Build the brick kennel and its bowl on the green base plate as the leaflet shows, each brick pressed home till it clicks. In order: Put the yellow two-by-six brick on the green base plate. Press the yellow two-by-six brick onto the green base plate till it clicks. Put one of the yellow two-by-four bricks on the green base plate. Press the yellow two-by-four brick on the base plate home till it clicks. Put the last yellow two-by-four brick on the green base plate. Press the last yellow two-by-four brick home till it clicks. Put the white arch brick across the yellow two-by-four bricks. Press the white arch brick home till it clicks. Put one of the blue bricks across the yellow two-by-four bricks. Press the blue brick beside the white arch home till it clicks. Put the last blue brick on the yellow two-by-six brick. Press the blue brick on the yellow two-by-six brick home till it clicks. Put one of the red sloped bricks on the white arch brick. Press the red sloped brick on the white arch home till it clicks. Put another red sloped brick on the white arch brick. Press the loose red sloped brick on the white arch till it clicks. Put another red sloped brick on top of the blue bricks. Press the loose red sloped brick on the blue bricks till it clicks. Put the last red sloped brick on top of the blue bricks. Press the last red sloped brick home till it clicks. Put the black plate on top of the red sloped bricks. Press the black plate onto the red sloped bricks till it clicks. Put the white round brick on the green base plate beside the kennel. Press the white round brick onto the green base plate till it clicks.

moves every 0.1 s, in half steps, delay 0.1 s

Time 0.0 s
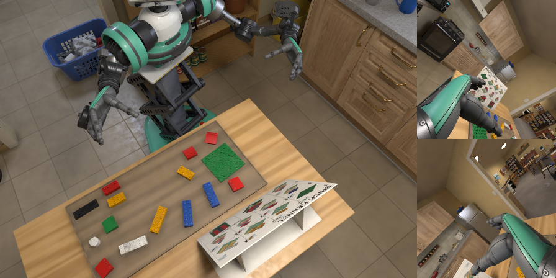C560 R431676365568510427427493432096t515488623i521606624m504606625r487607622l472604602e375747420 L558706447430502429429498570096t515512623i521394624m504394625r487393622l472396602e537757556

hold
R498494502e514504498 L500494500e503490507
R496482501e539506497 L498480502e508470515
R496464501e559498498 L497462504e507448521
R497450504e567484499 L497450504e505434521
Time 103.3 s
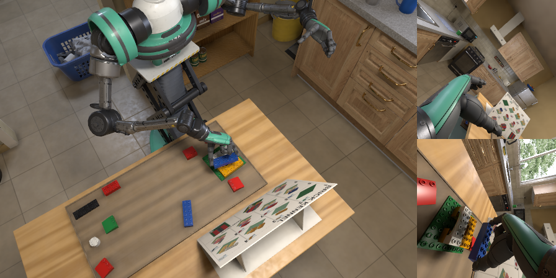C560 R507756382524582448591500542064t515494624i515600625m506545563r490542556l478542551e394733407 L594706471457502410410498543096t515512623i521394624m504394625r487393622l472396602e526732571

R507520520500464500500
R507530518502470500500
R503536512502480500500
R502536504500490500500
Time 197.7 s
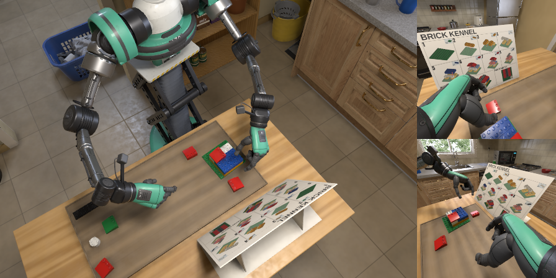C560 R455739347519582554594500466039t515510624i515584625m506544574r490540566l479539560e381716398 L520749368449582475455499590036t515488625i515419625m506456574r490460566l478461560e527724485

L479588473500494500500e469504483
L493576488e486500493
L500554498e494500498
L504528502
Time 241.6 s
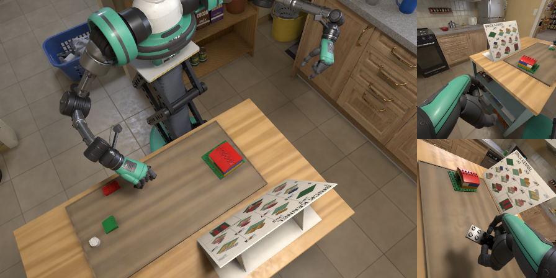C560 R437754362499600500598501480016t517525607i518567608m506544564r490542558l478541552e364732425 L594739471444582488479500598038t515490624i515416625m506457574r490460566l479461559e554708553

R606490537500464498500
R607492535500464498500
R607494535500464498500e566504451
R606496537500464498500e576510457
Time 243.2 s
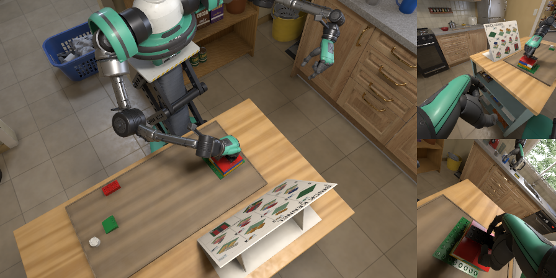C560 R508761388500600500579500561016t517525607i518567608m506544564r490542558l478541552e418731405 L594739471444582488479500598038t515490624i515416625m506457574r490460566l479461559e554708553

hold
hold
hold
R502502496509504512500
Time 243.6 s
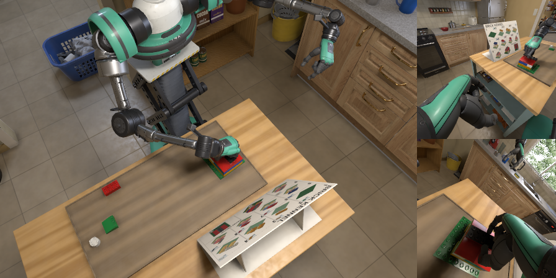C560 R508761388500600500579500561016t517525607i518567608m506544564r490542558l478541552e418731405 L594739471444582488478500598038t515490624i515416625m506457574r490460566l479461559e554708553

R504506494517508525500
R504506496515506521500t501503499
R502504498
R500504500
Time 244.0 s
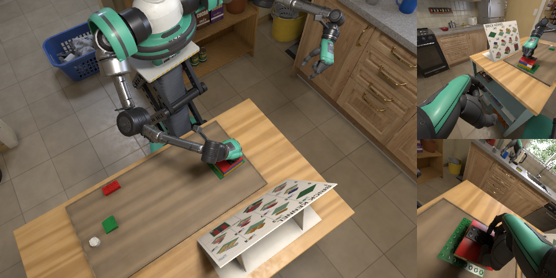C560 R509762387488599509581504558016t517525607i518567608m506544564r490542558l478541552e424728404 L594739470444582488479500598038t515490624i515416625m506457574r490460566l479461559e554709553

R498506502
R498508502
R498506500
R500506500
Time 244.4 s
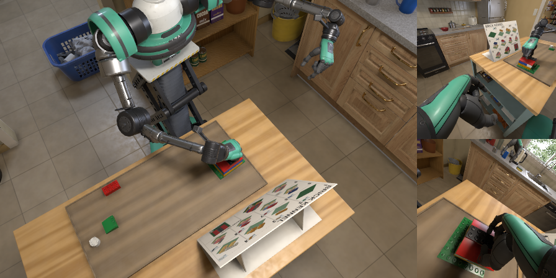C560 R508763387489599509581504558016t517525607i518567607m506544564r490542558l478541552e424728404 L594739471444582488479500598038t515490624i515416625m506457574r490460566l479461559e554708553

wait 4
R500502500t500502499i500498499
R500500500t500501500i500499500
Rt500499500i500501500
Rt500498500i500502500
Rt500497500i500503500
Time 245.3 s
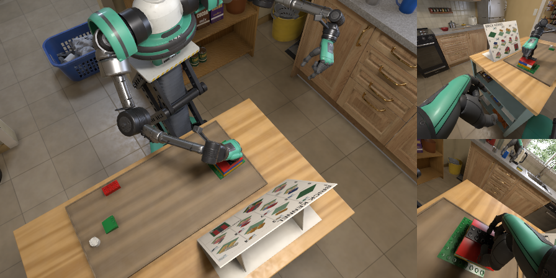C560 R508763387488599509581504558016t517525607i518568608m506544564r490542558l478541552e424728404 L594739471444582488479500598038t515490624i515416625m506457574r490460566l479461559e554709553

R498494500t500496500i500503500
R498468500t498492501i499508500m500499504r500500502l500499502
R498446498498500498500t497488508i497513508m500500506l501498503
R492454492488500495500t498486514i498517516m500499507r500499506l500499505
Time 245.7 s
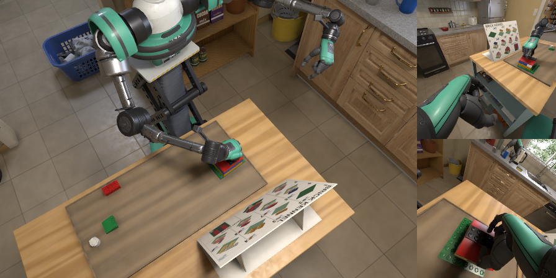C560 R508759387489599509581504558026t516518607i517574608m506544566r490542559l478540553e424727403 L594739471444582488479500598038t515490624i515416625m506457574r490460566l479461559e554708553

R485476485480498493500t499485515i499516516m500500506
R481492483474496491500t501489510i500509509r500499505l500500503
R481496481474496491500t501495504i500504503r500500502
R481498483474498491500m500500501r500500502l501500501
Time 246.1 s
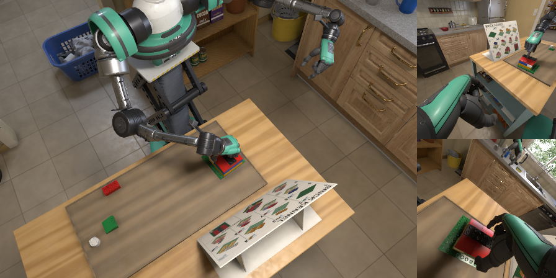C560 R506754384494600494581508559052t515501624i515593625m506544573r490541565l478539558e418728402 L594739471444582488479500598038t515490624i515416625m506457574r490460566l479461559e554709553

R481498483474498489500t501499500r500500501l501500501
R481502483472498489500t499499500
R481504483474496491500l500500501
R486508489484498495500
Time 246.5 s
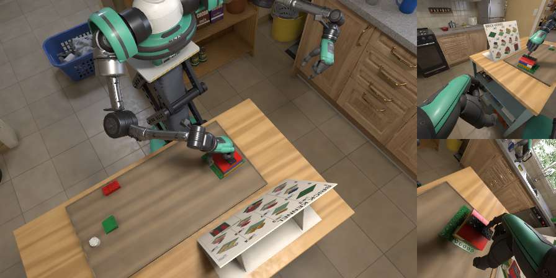C560 R502754379502597475581513558053t516500624i515594626m506544574r490541566l479539559e409729402 L594739471444582488479500598038t515490624i515416625m506457574r490460566l479461559e554709553

R494510494
R500520500
R502530502
R498540502
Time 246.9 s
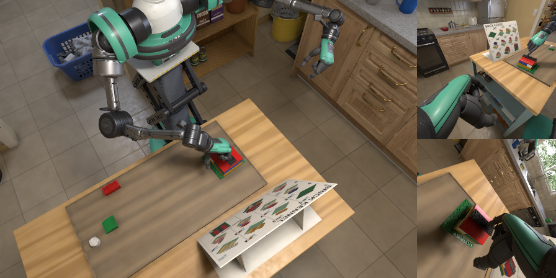C560 R501756378505596471581514558053t515500624i514593626m506544574r490541566l478539560e407730403 L593739471444582487479500598038t515490624i515416625m506457574r490460566l479461559e554708553

R498548500i502501500
R498550496i503501500
R500550496
Ri505503500
